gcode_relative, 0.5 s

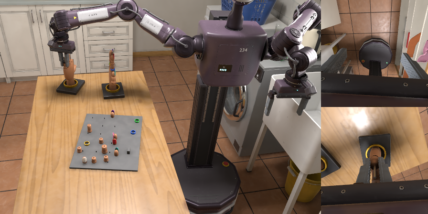R -55 -795 1047, 0 0 -100, -28 -96 0, 15. L 538 61 1184, 0 0 -100, 0 -100 0, 110. Base. Camera 1377 -495 1829, -80 11 -59, 9 99 6

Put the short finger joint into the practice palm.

T1 G91 G1 X0.1 Y-0.2 Z0.0 A0.0 B0.0 C0.0 S30.7
